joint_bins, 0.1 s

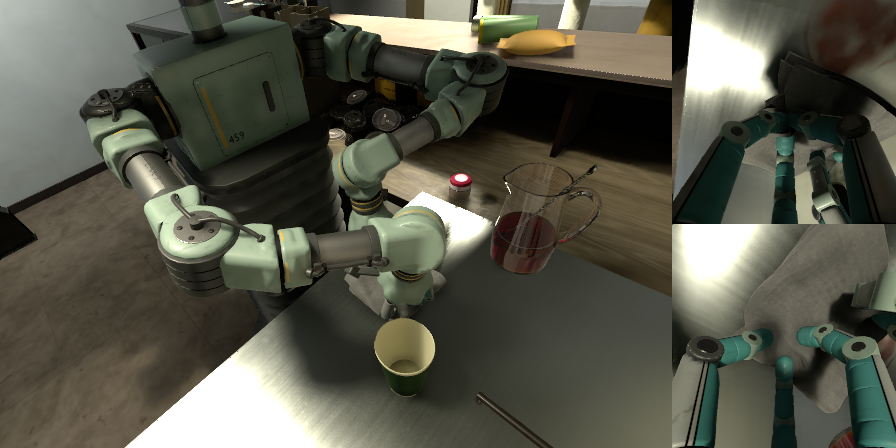R joints 81 4 -99 71 -110 96 112, 479 44 939, -25 7 -97, -23 96 13, 25, tips 0 -20 145, 19 11 146, -17 10 146. L joints 82 26 -103 125 -143 100 134, 387 78 948, 12 1 -99, 45 89 6, 2, tips 0 12 144, 1 0 144, -13 -6 144. Torso joints 464. Camera 769 -218 1519, -65 35 -68, 59 79 -15

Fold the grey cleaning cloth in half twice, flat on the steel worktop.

128 128 128 128 128 128 128 51 128 128 128 128 128 128 128 128 128 129 128 129 129 129 129 128 38 128 128 128 128 128 128 128 128 128 128
